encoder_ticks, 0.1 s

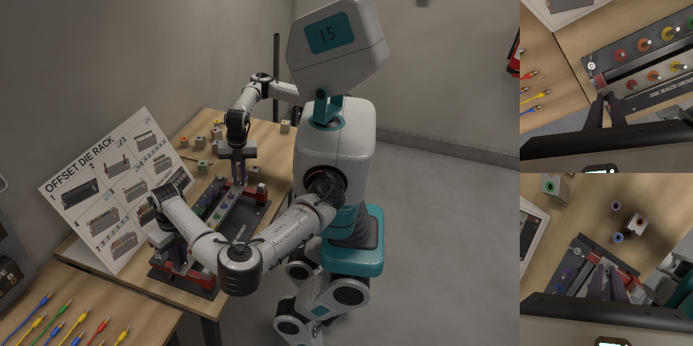R joints 88 24 -83 115 -89 96 165, 356 -49 84, 1 0 -100, -96 -27 -1, 15. L joints 111 66 -112 109 -82 86 -164, 425 335 83, 0 0 -100, -43 -90 0, 15. Torso joints 312. Base. Camera 28 982 1004, 18 -75 -63, -97 -23 -1
3051,2322,1102,3361,1032,3140,3930,15,3316,2799,779,3288,1110,3022,177,15,312,0,0,2048

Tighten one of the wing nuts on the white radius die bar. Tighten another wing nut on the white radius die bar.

3051,2324,1102,3363,1033,3141,3927,48,3318,2799,781,3288,1112,3024,178,48,312,0,0,2048
